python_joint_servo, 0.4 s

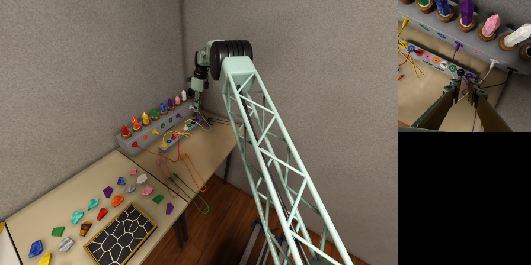R joints -8 63 47 6 67 -64, 1085 186 155, 2 10 -99, 94 -35 -1, 22. Torso joints 155. Base. Head -2 40. Camera 65 207 774, 77 -3 -64, -4 -100 0
arm.servo_j([-0.143, 1.108, 0.819, 0.108, 1.177, -1.109])
arm.gripper.move(0.022)
torso.move(0.155)
base.move(0.000, 0.000, 0.000)
head.move(-0.036, 0.697)

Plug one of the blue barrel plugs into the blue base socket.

arm.servo_j([-0.095, 1.184, 0.656, 0.098, 1.256, -1.177])
